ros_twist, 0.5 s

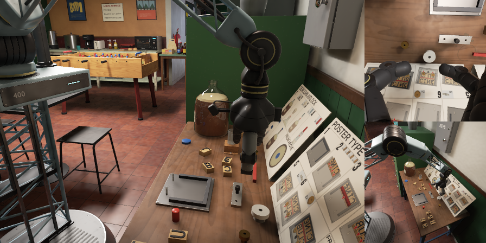R 862 83 183, -1 0 -100, -24 97 0, 48, tips 0 -37 160, 30 120 161, 0 35 162, -30 120 161. Camera 983 -486 505, -44 83 -35, 88 47 0

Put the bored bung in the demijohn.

twist: {linear: {x: 0.063, y: 0.051, z: -0.125}, angular: {x: 0.00, y: 0.01, z: 0.09}}
gripper: {position: 0.051}
thumb: {thumb_x: 0.000, thumb_y: 0.000, thumb_z: 0.000}
index: {index_x: 0.000, index_y: -0.002, index_z: 0.002}
middle: {middle_x: 0.000, middle_y: 0.000, middle_z: 0.000}
ring: {ring_x: 0.000, ring_y: -0.002, ring_z: 0.002}
